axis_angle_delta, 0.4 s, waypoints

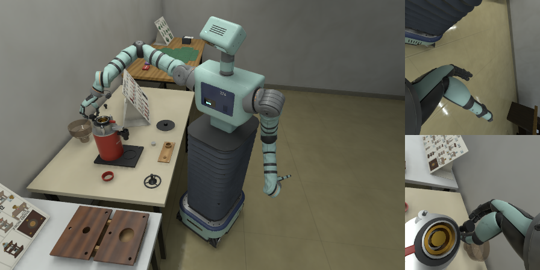R 459 -523 995, 0 0 -100, 91 -41 0, 36, tips 12 15 104, 17 64 105, 3 64 105. L -130 396 653, -89 45 7, 31 49 82, 81, tips 13 10 103, 18 -89 104, 3 -90 105. Base. Camera 894 466 1633, -65 -44 -62, -59 81 5

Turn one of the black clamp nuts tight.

right rotation: 0.58 -0.36 -0.73 0.1; gripper: 0.6; thumb: 0.1 2.0 -0.4; index: 0.0 -1.6 -0.2; middle: 0.1 -1.1 -0.1
left position: 0.0 0.0 0.0
base: 0.0 0.0 0.0
